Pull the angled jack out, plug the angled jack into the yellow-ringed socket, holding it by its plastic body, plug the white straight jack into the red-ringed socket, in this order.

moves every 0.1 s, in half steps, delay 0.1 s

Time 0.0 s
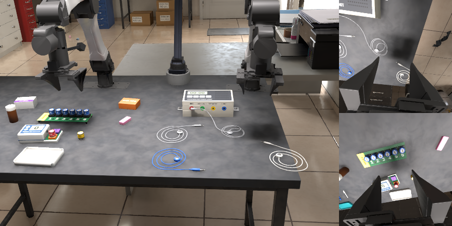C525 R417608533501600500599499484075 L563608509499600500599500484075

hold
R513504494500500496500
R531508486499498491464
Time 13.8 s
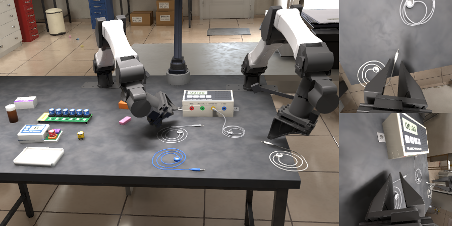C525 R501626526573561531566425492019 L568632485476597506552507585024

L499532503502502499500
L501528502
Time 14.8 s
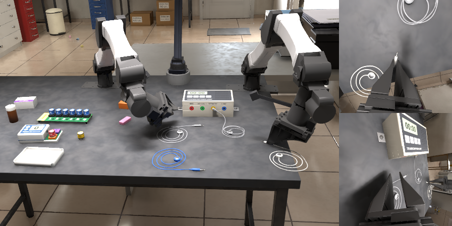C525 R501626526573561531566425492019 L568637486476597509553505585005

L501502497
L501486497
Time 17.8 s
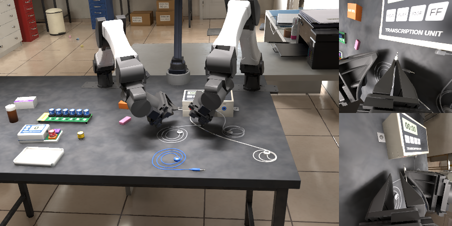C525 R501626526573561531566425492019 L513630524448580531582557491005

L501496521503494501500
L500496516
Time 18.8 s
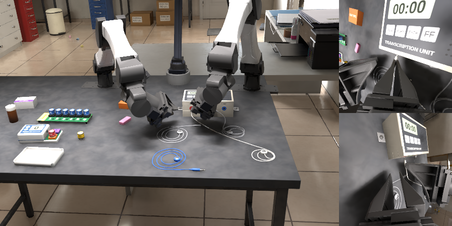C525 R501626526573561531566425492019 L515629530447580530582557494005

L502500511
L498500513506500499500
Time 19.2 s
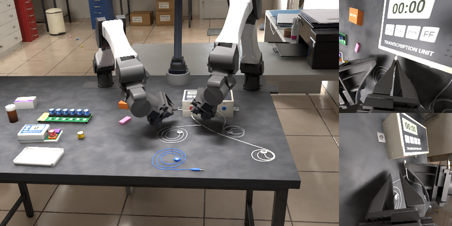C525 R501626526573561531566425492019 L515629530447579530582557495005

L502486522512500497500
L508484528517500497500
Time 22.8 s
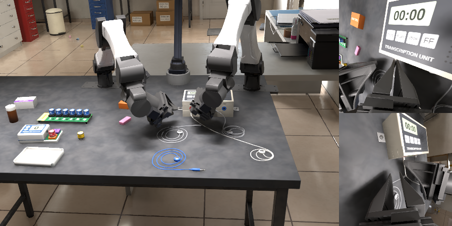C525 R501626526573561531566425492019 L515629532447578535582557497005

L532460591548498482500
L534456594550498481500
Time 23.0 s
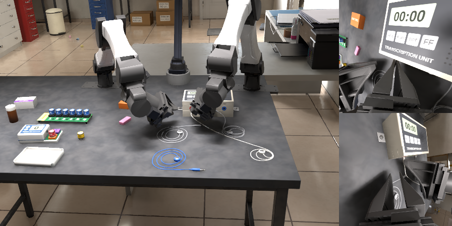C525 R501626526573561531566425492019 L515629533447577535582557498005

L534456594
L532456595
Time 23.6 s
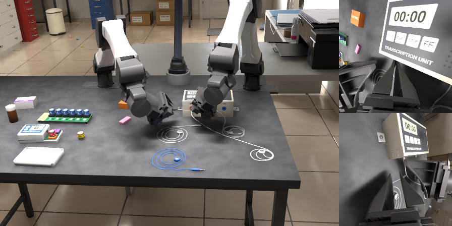C525 R501626526573561531566425492019 L515629533446578532582557499005

L525468571538500486500
L518480548527502491500
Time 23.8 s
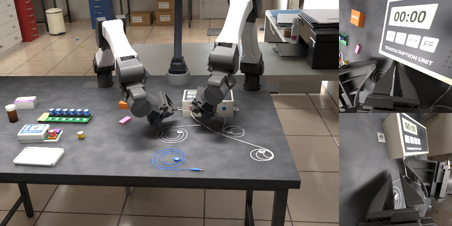C525 R501626526573561531566425492019 L515629533446578531582557498005

L510488524515502493500
L505494504503502498500
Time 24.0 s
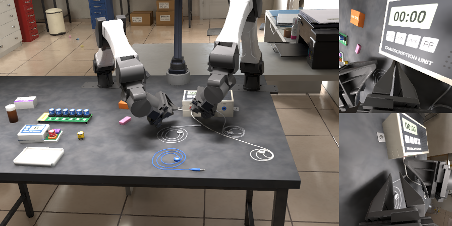C525 R501626526573561531566425492019 L515629533446578531582557498005

L502496492497500502500
L498498485492500502500
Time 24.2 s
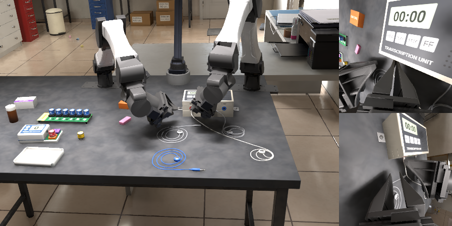C525 R501626526573561531566425492019 L515629532446579530582557497005

L496498486
hold
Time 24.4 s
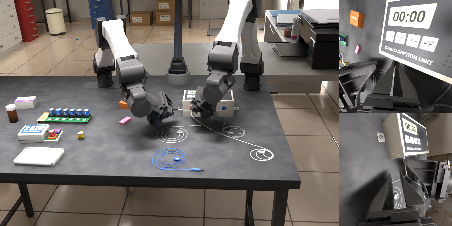C525 R501626526573561531566425492019 L515629532446579529582557496005

L497498488495500503500
hold
L498498489
L498496497499500503500
L500496504503500501517
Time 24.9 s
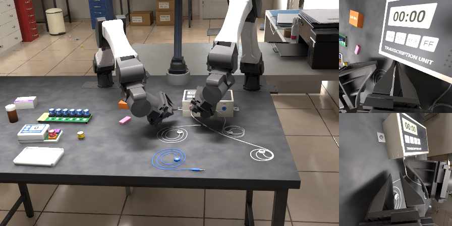C525 R501626526573561531566425492019 L515629532446579529582557496005

L500496504
hold
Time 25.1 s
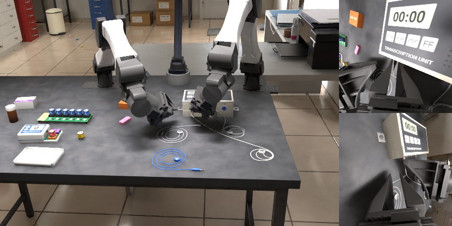C525 R501626526573561531566425492019 L515629532447579530582557497022

hold
L500494500
L506484494
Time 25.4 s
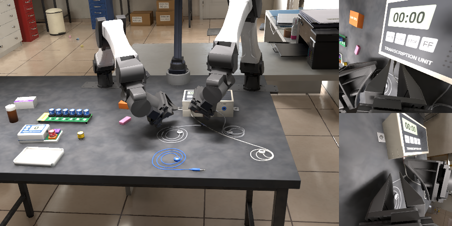C525 R501626526573561531566425492019 L515629532447579530582557497022

L515470486
L522452475
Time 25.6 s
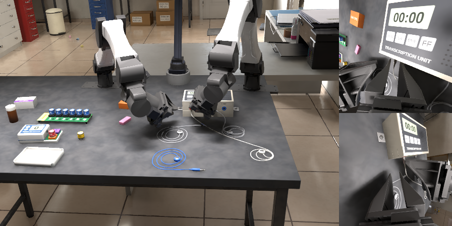C525 R501626526573561531566425492019 L516628531447579530582557497022

L530438468497502502500
L534430463
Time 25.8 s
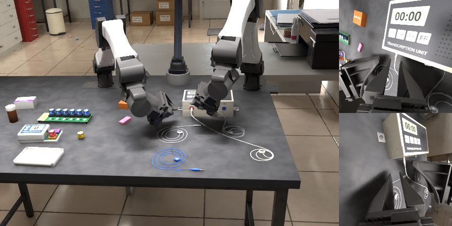C525 R501626526573561531566425492019 L518623529447579530582557497022

L535432462497500502500
L531444467
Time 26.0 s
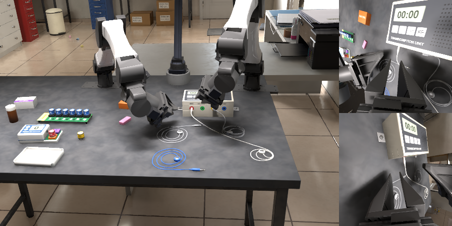C525 R501626526573561531566425492019 L521617525446579529582557495022

L527458474497500499500
L517476485
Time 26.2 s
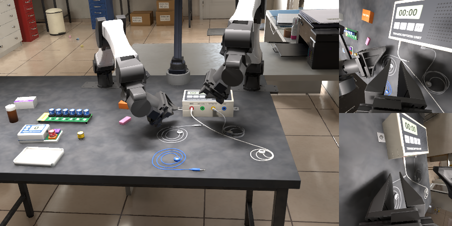C525 R501626526573561531566425492019 L524611522446579528581558495022

hold
hold
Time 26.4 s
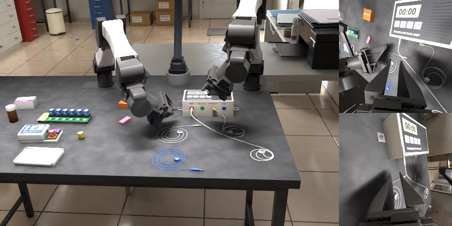C525 R501626526573561531566425492019 L525609521446579528582558495022

hold
hold
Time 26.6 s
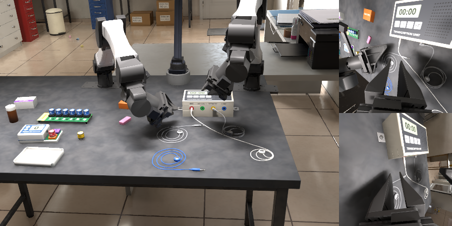C525 R501626526573561531566425492019 L525609521446579528582558495022

hold
hold
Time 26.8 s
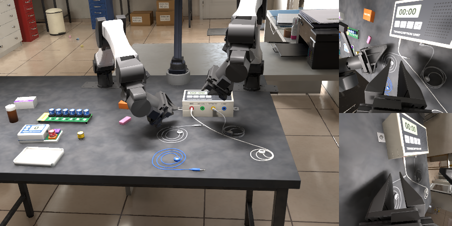C525 R501626526573561531566425492019 L525609521446579528582558495022

hold
hold
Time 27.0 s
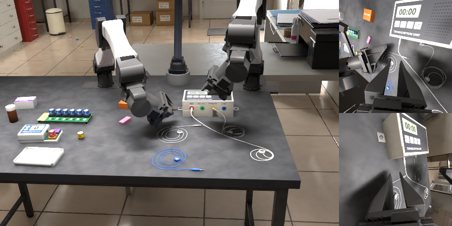C525 R501626526573561531566425492019 L525609521446579528582558495022

hold
hold
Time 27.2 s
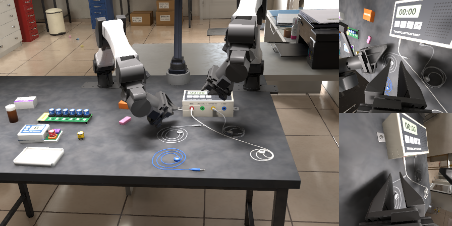C525 R501626526573561531566425492019 L525609521446579528582558495022

done
